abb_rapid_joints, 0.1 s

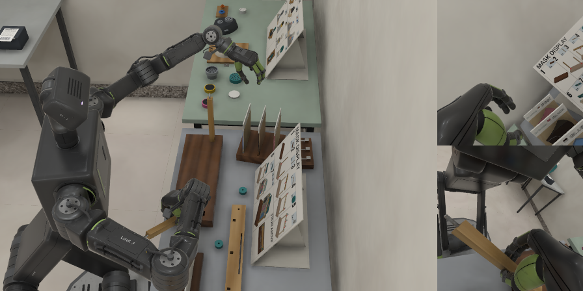R joints 89 41 -99 118 117 -65 -61, 296 -70 144, -2 -6 -100, -64 77 -3, 16, tips 15 32 124, 24 63 125, 6 64 125, -10 43 56, -22 42 51. L joints 68 56 -34 68 90 -68 -30, 621 405 309, 29 -17 -94, -82 47 -34, 37, tips 15 -21 125, 24 -73 126, 7 -72 125, -10 -40 66, -22 -39 60. Torso joints 390. Base. Camera 386 -1118 1508, 4 71 -71, 99 -10 -4
T_ROB_R: MoveAbsJ [89.5,40.6,-98.6,117.9,117.5,-64.5,-60.8], vmax, fine, tool0;
T_ROB_R: g_MoveTo 16.2;
T_ROB_R: Set_thumb [15.5,32.3,123.9];
T_ROB_R: Set_index [23.7,63.1,125.3];
T_ROB_R: Set_middle [6.1,64.0,125.1];
T_ROB_R: Set_ring [-10.0,43.2,55.8];
T_ROB_R: Set_little [-21.9,41.9,51.0];
T_ROB_L: MoveAbsJ [67.7,55.8,-34.3,67.7,89.7,-67.6,-29.7], vmax, fine, tool0;
T_ROB_L: g_MoveTo 36.6;
T_ROB_L: Set_thumb [15.2,-20.9,124.5];
T_ROB_L: Set_index [23.7,-72.7,125.7];
T_ROB_L: Set_middle [6.6,-72.3,125.3];
T_ROB_L: Set_ring [-9.8,-40.2,65.9];
T_ROB_L: Set_little [-21.5,-38.6,59.6];
Set_torso [390.1];
Set_base [0.0,0.0,0.0];

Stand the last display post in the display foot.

T_ROB_R: MoveAbsJ [92.2,37.1,-98.1,116.2,117.0,-62.5,-49.3], vmax, fine, tool0;
T_ROB_R: g_MoveTo 1.2;
T_ROB_R: Set_thumb [15.5,40.2,121.8];
T_ROB_R: Set_index [23.4,59.5,124.3];
T_ROB_R: Set_middle [5.8,59.8,123.7];
T_ROB_R: Set_ring [-10.1,43.5,55.6];
T_ROB_R: Set_little [-21.3,41.1,51.2];
T_ROB_L: Set_thumb [15.3,-20.6,124.5];
T_ROB_L: Set_middle [6.6,-73.2,125.3];
T_ROB_L: Set_ring [-9.8,-40.6,65.7];
T_ROB_L: Set_little [-21.3,-38.5,59.6];
